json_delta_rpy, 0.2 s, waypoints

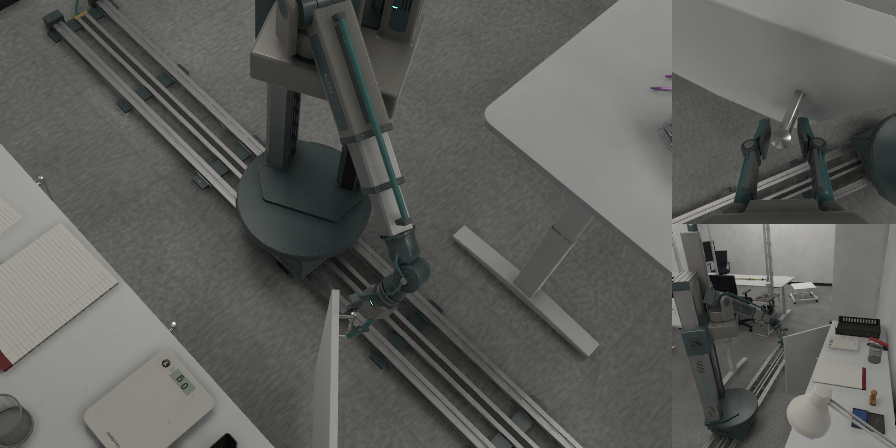R 529 268 603, 38 -44 -81, -75 -66 0, 35. Base. Camera 1249 288 2324, -49 -7 -87, -29 95 9

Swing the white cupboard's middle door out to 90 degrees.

{"arm": {"position": {"x": 0.1, "y": 0.4, "z": 0.2}, "rotation": {"roll": 0.0, "pitch": 0.0, "yaw": 0.1}, "grip": 0.52}}
